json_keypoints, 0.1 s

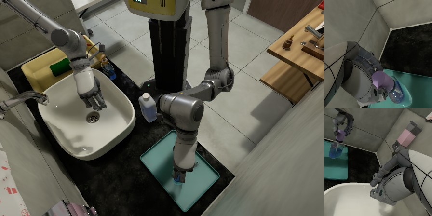R 565 -31 247, 9 18 -98, 83 53 18, 3, tips 17 41 134, 26 60 135, 7 60 135, -11 44 72. L 664 314 167, 0 0 -100, -96 -29 0, 36, tips 14 -25 133, 27 -77 135, 6 -76 135, -11 -46 60. Base. Camera 844 350 856, -47 -22 -85, -36 93 -4
{"right": {"points": [554.1, -52.9, 364.3, 555.9, -36.9, 244.9, 575.0, -24.5, 249.0], "thumb": [17.0, 41.0, 134.2], "index": [25.7, 60.4, 135.1], "middle": [6.8, 60.2, 135.2], "ring": [-10.7, 43.7, 71.5]}, "left": {"points": [663.7, 313.5, 286.8, 637.1, 305.6, 166.7, 690.6, 321.6, 166.8], "thumb": [14.4, -24.8, 133.3], "index": [26.8, -77.4, 135.2], "middle": [6.0, -76.3, 134.8], "ring": [-10.8, -46.3, 60.0]}, "base": [0.0, 0.0, 0.000]}

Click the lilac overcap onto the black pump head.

{"right": {"points": [554.1, -52.8, 364.2, 555.8, -36.9, 244.7, 574.9, -24.5, 248.9], "thumb": [17.1, 40.8, 134.7], "middle": [6.7, 60.3, 135.2], "ring": [-10.6, 43.7, 71.8]}, "left": {"points": [663.2, 313.6, 295.0, 627.5, 303.1, 174.9, 699.3, 324.5, 175.1], "thumb": [12.4, -14.1, 133.4], "index": [25.8, -87.6, 135.2], "middle": [6.5, -88.0, 134.8], "ring": [-10.8, -44.2, 66.5]}, "base": [-0.1, 0.0, 0.000]}
